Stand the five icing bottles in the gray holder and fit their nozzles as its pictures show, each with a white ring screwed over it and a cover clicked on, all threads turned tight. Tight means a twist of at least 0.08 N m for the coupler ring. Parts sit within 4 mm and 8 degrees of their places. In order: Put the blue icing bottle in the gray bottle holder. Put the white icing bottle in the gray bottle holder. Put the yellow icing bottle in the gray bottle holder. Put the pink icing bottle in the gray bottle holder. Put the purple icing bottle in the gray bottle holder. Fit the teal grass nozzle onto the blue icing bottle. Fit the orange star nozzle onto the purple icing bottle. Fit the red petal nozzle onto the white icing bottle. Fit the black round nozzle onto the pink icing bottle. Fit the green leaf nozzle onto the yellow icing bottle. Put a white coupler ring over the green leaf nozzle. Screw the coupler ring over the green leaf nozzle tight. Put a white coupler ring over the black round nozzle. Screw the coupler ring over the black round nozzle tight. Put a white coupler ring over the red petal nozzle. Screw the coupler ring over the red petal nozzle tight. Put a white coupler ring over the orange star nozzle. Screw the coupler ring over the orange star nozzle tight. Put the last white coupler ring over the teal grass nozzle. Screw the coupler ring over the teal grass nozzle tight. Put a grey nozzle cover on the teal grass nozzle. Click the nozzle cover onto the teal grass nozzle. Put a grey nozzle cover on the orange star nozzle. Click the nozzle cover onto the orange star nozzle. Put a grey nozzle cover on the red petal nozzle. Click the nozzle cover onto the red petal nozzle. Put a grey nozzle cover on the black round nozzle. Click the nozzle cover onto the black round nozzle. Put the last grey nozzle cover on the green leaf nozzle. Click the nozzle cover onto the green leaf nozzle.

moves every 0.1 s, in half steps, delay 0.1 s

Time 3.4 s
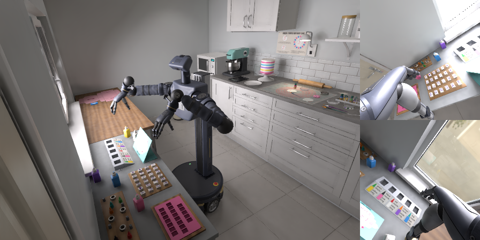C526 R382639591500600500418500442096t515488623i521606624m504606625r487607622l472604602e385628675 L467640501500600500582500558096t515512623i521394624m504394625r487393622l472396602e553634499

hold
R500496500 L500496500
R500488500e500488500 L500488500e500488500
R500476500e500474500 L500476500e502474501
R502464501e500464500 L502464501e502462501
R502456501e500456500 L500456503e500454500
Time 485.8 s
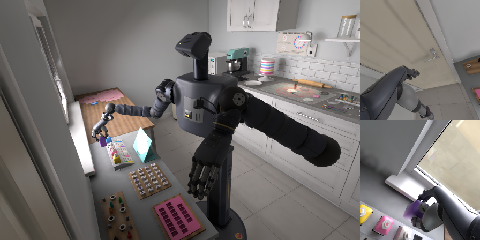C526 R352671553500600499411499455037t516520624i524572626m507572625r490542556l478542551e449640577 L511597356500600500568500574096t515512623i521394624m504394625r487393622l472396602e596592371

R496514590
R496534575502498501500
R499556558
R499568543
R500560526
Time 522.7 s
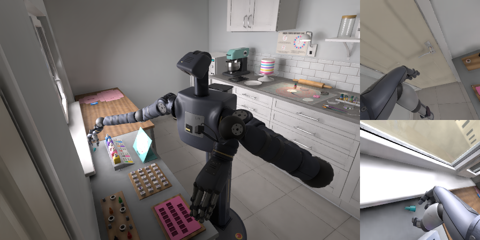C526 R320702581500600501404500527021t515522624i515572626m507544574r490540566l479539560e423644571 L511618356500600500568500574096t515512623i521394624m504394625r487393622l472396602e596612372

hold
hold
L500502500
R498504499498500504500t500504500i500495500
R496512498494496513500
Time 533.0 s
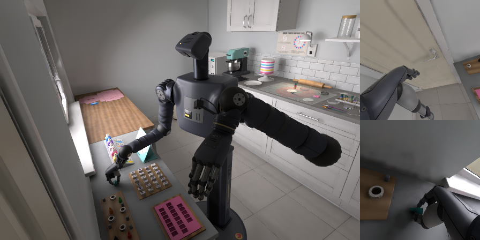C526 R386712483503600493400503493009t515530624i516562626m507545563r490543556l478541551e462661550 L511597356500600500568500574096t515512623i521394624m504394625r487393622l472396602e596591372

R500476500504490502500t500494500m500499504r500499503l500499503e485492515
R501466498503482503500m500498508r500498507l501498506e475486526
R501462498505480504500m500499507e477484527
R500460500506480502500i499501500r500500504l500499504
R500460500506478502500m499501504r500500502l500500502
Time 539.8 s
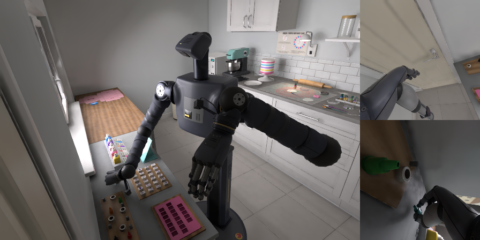C526 R387709482482571568403500475005t515531624i517558626m506544564r490541557l479540552e432654533 L511597356500600500568500574096t515512623i521394624m504394625r487393622l472396602e596591371

R502480496499498497500m500500499r500501499l500501499
R501486498491492490500
R499494502484486482500
R498498506482484477500
R498498506480482476500
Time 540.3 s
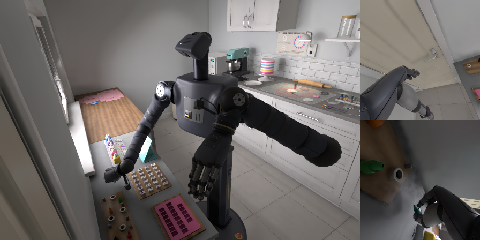C526 R387705481484577562405505469006t515531624i517558626m507545563r490543556l478542551e430652538 L511597355500600500568500574096t515512623i521394624m504394625r487393622l472396602e596591371

R497498503480482476500
R497498503480482476500
R497498503479482478500
R498498504479484478500
R498500504482484477500
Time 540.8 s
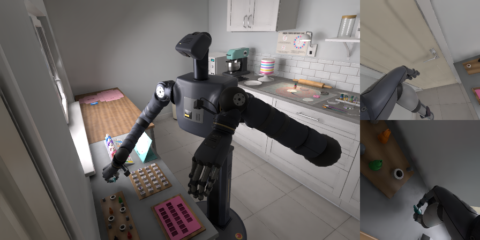C526 R386705481493589544415518451006t515531624i517558626m507545563r490543556l478542551e428645550 L511597355500600500568500574096t515512623i521394624m504394625r487393622l472396602e596591372

R497500503482482477500
R497498503480482476500e483462534
R497498503480482476500
R496500505480484476500
R497500503480484476500
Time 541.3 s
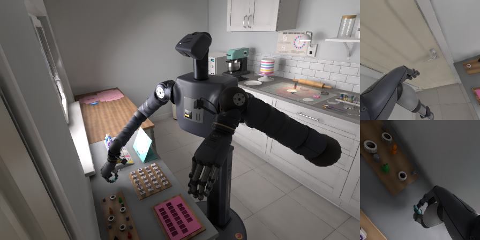C526 R386705482508596528430525433006t515531624i517558626m507545563r490543556l478542551e424636560 L511597356500600500568500574096t515512623i521394624m504394625r487393622l472396602e596591371

R497500503479482478500
R497500503479482478500
R497502503480484476500
R495500502480484476500
R495500502480482476500
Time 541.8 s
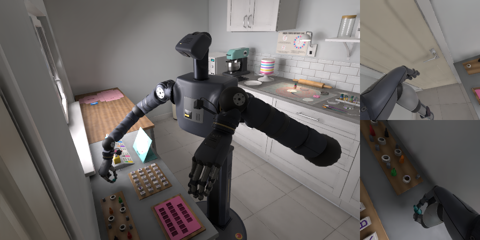C526 R386705482526596512448525419006t515531624i517558626m507545563r490543556l478542551e421630563 L511597356500600500568500574096t515512623i521394624m504394625r487393622l472396602e596591371

R497502503480482476500
R497502501480482476500
R497502501480482476500
R497502501480482476500
R497502501481482479500t503511497
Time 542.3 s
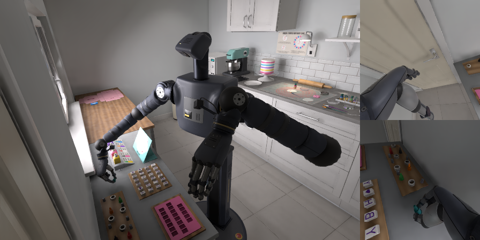C526 R385705482547589500467518407006t515531624i517558626m507545563r490543556l478542551e421634558 L511597356500600500568500574096t515512623i521394624m504394625r487393622l472396602e596591371

R496502500481482479500
R496502500482482477500
R497504501482482477500
R497506501481484479500
R498514499489490486500
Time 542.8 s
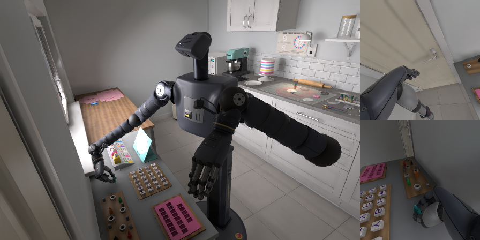C526 R385705482565576494486504401006t517531625i517558626m507545563r490543556l478542551e418639543 L511597356500600500568500574096t515512623i521394624m504394625r487393622l472396602e596591371

R500524500
R502524501
R502518501
R499514502
R499510502t500512497
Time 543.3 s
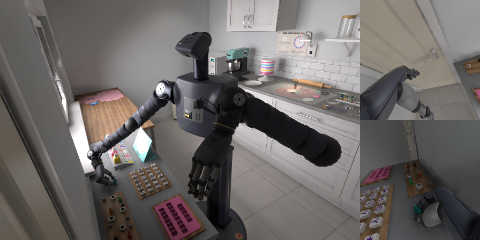C526 R385710482570571493491500400006t517531625i517558626m507545563r490543556l478542551e415640532 L511597356500600500568500574096t515512623i521394624m504394625r487393622l472396602e596591371

R500506500
hold
hold
hold
R500498500t501506498i501494498
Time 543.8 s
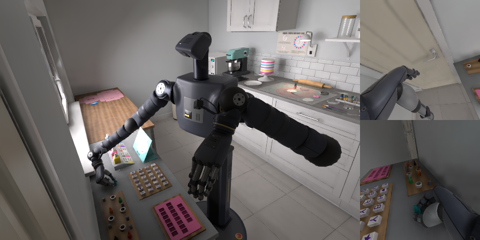C526 R385711482570571494491500400006t516531625i517558626m507545563r490543556l478542551e415640530 L511597356500600500568500574096t515512623i521394624m504394625r487393622l472396602e596591371

Rt501500500i500499500
Rt500498500i500502500
R499498502t500497500i500503500
R496494500t500497500i500504500
R493490501t500493500i499509500m500500502r500499502l500499501
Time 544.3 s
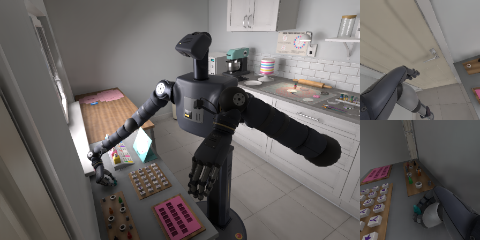C526 R385711482570571494491500400009t516529625i517560626m507545563r490543556l478542551e415640530 L511597356500600500568500574096t515512623i521394624m504394625r487393622l472396602e596591371

R493482501i499509500m500499507r500497503l500498505
R491472500t500496500m500498507r500498506l500499504
R491468500t499499500i499503500m500499508r500499504l501498504
R493470501m500500505r500500503l501499504
R493470501m500500502r500500502l501499504
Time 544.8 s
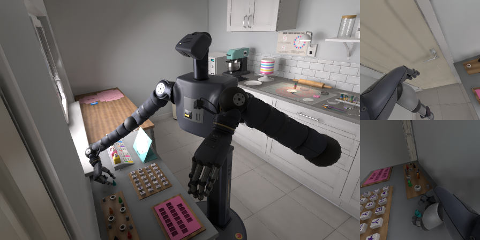C526 R383706482570571494491500400019t516522625i516570626m507543569r490540560l478540555e414639533 L511597356500600500568500574096t515512623i521394624m504394625r487393622l472396602e596591371

R491470500499500502500m500500502r500500502
R498480499501500513500r500500502
R506492501503500528500r500500502l500500501
R513496501503500532500r500500502e521490577
R513494501501500533500r500500502
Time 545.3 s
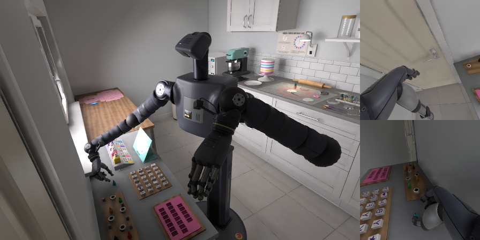C526 R381700482562579495491501400020t515522625i515571626m507543574r490540564l479539559e416637544 L511597355500600500568500574096t515512623i521394624m504394625r487393622l472396602e596591371

R513494499501500533500
R512496498503500534500
R512498498503500532500
R512496498503500532500
R512496498503500534500
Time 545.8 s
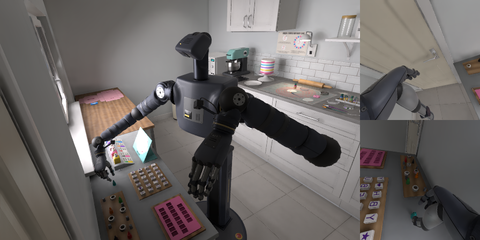C526 R384699482534594497491501400020t515522625i515571626m507543574r490540566l479539559e421633560 L511597356500600500568500574096t515512623i521394624m504394625r487393622l472396602e596591371

R513498499503500534500
R513498501501500533500
R511498500502500531500
R507498499501500518500
hold
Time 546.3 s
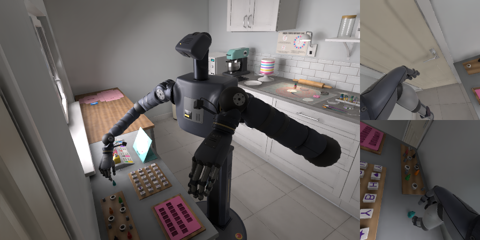C526 R386699482505600500491500400020t515522625i515571626m507543574r490540566l479539559e424626570 L511597356500600500568500574096t515512623i521394624m504394625r487393622l472396602e596591371

hold
R500502500500500500500
hold
hold
R500494500500516500500t500499500i500501500
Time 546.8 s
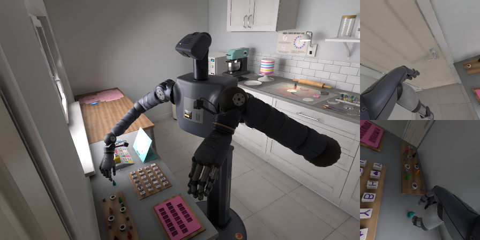C526 R386699482500600500491500400020t515522625i515571626m507543574r490540566l479539559e424626571 L511597356500600500568500574096t515512623i521394624m504394625r487393622l472396602e596591371

R500490500500530500500
R500494500500534500500
R500500500500536500500
R501504498500536500500
R501508498500534500500
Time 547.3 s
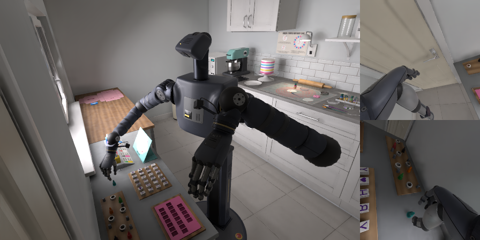C526 R386698482500600500466500406021t515522625i515572626m507543574r490540566l479539559e427627573 L511597356500600500568500574096t515512623i521394624m504394625r487393622l472396602e596591371

R500506500500522500500
R500502500
hold
hold
R497522501t501506500i500494500
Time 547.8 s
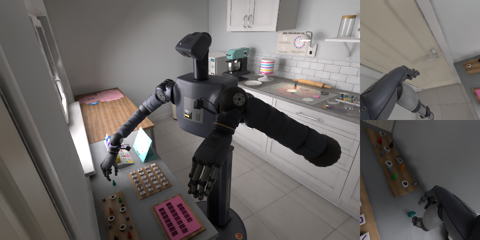C526 R386699482500600500451500413021t515522625i515572626m507543574r490540566l479539559e431632573 L511597356500600500568500574096t515512623i521394624m504394625r487393622l472396602e596591371

R496542505t500507500i500493500
R494546504i500493500
R495542502t500506500i500493500
R499532502t500505500i500493500
R500518500t500505500i501493500
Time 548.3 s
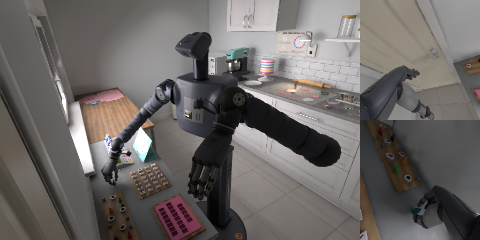C526 R385709482500600500452500413008t515530625i515563626m507543574r490540566l479539559e433636570 L511597356500600500568500574096t515512623i521394624m504394625r487393622l472396602e596591371

R500508500t500506499i501492499
Rt500504498i501495498
Rt500509497i501491497m500500498r500500498l500501499
Rt501513496i502487495m500500497r500500497l501500497
R500498500l501501497
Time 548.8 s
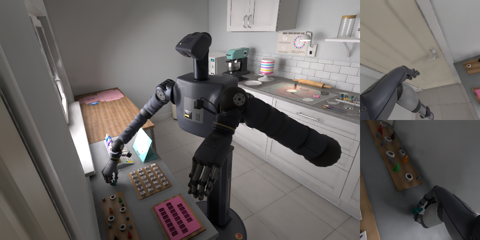C526 R385711482500600500452500413005t515531624i516559626m507543574r490540566l478539559e433637569 L511597356500600500568500574096t515512623i521394624m504394625r487393622l472396602e596591371

R500492500m500500497r500500497
R500482500m500500497r500500497l501500498
R500478500m500500497l500500498
R500486500t502513496m500500497r500500497l500500498
R500494500
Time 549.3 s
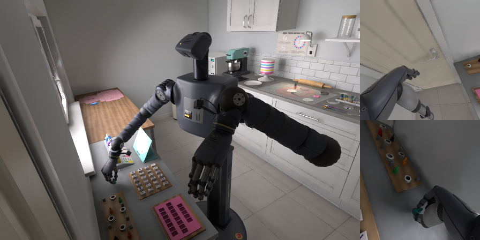C526 R385707482500600500452500413004t515532624i516558626m507544569r490540561l479540555e433635570 L511597356500600500568500574096t515512623i521394624m504394625r487393622l472396602e596591371

Rm500500497r500501497l500501498
hold
R500498500t502512497m500500497l500501498
R499484502502508501500r499501498l500501498
R497466507500516500500
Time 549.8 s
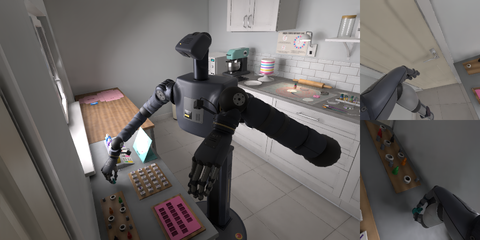C526 R385706482500600500451500413004t515532624i516558626m507544565r490541558l479541552e432635571 L511597356500600500568500574096t515512623i521394624m504394625r487393622l472396602e596591371

R491452526500524500500m500501498r499501499
R483442549500532500500
R474442569500534500500i502489496r500502499
R468448584500534500500
R466452588501534498500
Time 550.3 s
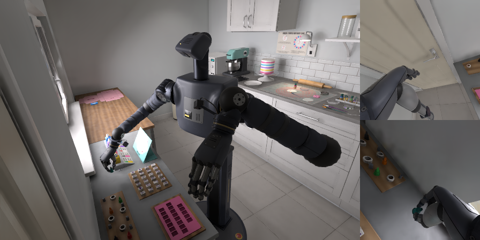C526 R380692495499600500429499429005t515532625i516558626m507545563r490542556l478542551e437630579 L511597356500600500568500574096t515512623i521394624m504394625r487393622l472396602e596591371

R467456590503534499500
R465460590502534501500
R464468593500534500500
R465476596500534500500
R464484598502534501500
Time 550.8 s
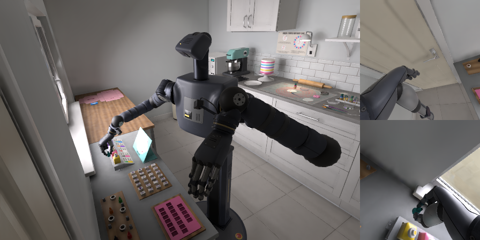C526 R371682518500600500412500453005t515532625i516559626m507545563r490543556l478542551e447625588 L511597356500600500568500574096t515512623i521394624m504394625r487393622l472396602e596591371

R463490600502534501500
R461492599500534500500
R461494599501532498500
R461494599502532501500
R463494600502534501500e502496501
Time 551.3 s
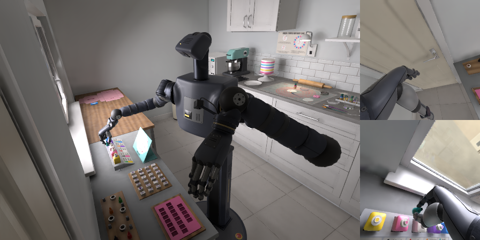C526 R360678548500600500401500487005t515532625i516559626m507545563r490543556l478542551e454625590 L511597356500600500568500574096t515512623i521394624m504394625r487393622l472396602e596591371

R464492598500534500500e496494500
R462492597500534500500e489496500
R462494597502534501500e484498497
R461492599502534501500e478494495
R462492597502534501500e473494492
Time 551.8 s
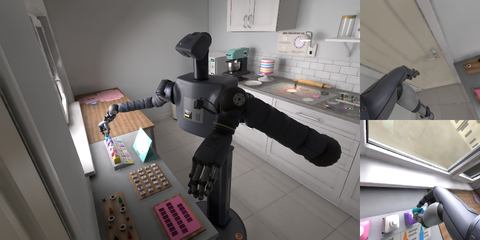C526 R349676575500600500402500519005t515532625i516559626m507545563r490543556l478542551e452624590 L511597356500600500568500574096t515512623i521394624m504394625r487393622l472396602e596591371

R467498590502534501500e469494491
R470504579502532501500e467494490
R478512556502526501500
R486516531502520501500
R494512513
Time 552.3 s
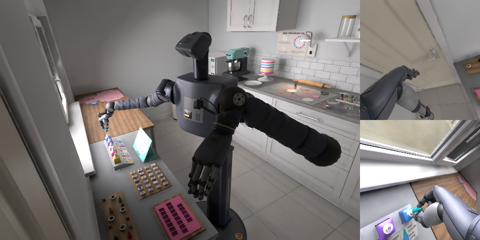C526 R342678596500600500411500547005t515532625i516559626m507545563r490543556l478542551e445623588 L511597356500600500568500574096t515512623i521394624m504394625r487393622l472396602e596591372

hold
R502500501500500500500
hold
R500502500
R500512500
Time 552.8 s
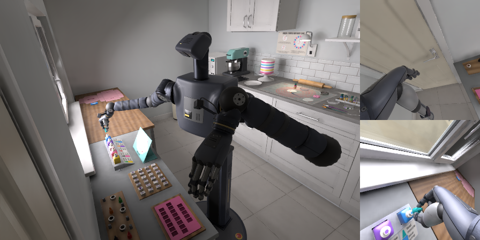C526 R341679597500600500413500549005t515532625i516559626m507545563r490543556l478542551e443623587 L511597356500600500568500574096t515512623i521394624m504394625r487393622l472396602e596591371

R500522500
R502526501
R502526501
R500520500
R500516500
